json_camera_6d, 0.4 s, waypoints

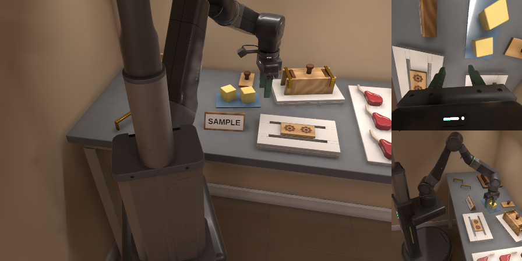R 242 -145 1128, 5 78 63, -8 -62 78, 56. Base. Camera 704, -4 -78 -63
{"arm": {"position": [0.242, -0.145, 1.128], "rotation": [-0.996, 0.086, -0.031, -0.078, -0.624, 0.777], "gripper": 0.056}, "base": [0.000, 0.000, 0.000]}

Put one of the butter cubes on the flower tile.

{"arm": {"position": [0.201, -0.188, 1.180], "rotation": [-0.979, 0.158, -0.132, -0.201, -0.610, 0.767], "gripper": 0.056}, "base": [0.000, 0.000, 0.000]}
